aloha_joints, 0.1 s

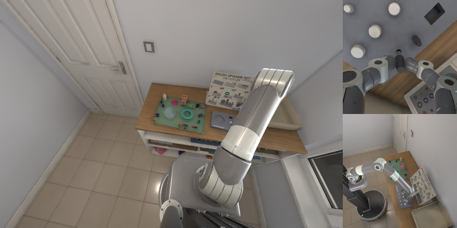R joints 23 55 -22 82 16 56 -104, 591 -374 936, 7 4 -100, 84 53 8, 11, tips 0 -18 176, 30 106 172, 0 17 178, -30 98 175. Torso joints 866. Base. Camera 11 165 1724, 56 7 -83, 13 -99 0
[0.393, 0.954, -0.390, 1.425, 0.276, 0.983, -1.820, 0.07, 0.000, -0.018, 0.176, 0.030, 0.106, 0.172, 0.000, 0.017, 0.178, -0.030, 0.098, 0.175, 0.866, 0.000, 0.000, 0.000]

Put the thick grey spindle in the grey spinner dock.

[0.392, 0.958, -0.389, 1.422, 0.277, 0.981, -1.818, 0.00, 0.000, -0.010, 0.172, 0.030, 0.109, 0.169, 0.000, 0.002, 0.173, -0.030, 0.098, 0.176, 0.866, 0.000, 0.000, 0.000]
